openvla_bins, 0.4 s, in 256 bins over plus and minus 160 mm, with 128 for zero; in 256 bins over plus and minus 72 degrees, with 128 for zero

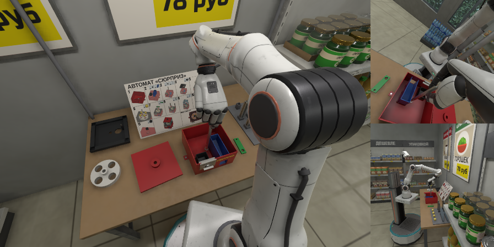R 108 -8 643, -1 64 77, 20 76 -62, 4, tips 22 49 176, 22 84 179, 9 64 89, -15 61 79, -32 60 72. Base. Camera 722, 0 -64 -77

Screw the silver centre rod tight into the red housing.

128 128 128 128 72 60 12 128 128 128 128 130 127 128 128 128 128 128 128 128 128 128 128 128 128
